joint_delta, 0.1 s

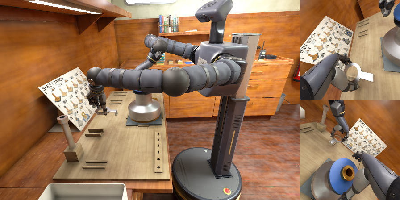R joints 107 12 -89 111 70 -95 99, 461 49 218, 1 0 -100, 100 -2 1, 96, tips 16 -28 115, 22 121 114, 4 121 115, -12 118 114, -28 114 95. L joints 95 34 -96 62 117 -61 -38, 668 172 144, -4 1 -100, -49 87 3, 66, tips 15 -7 125, 24 -88 126, 6 -88 125, -10 -42 56, -22 -42 51. Torso joints 641. Base. Camera 454 867 510, -4 -90 -43, -100 6 -4

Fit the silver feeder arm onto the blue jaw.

R478626515555510606324500t499499499i500501499m500501499r500504497l499505495 L556540498624488475599486t502465494i498519499m500518497r500500500l501501501 B500500500
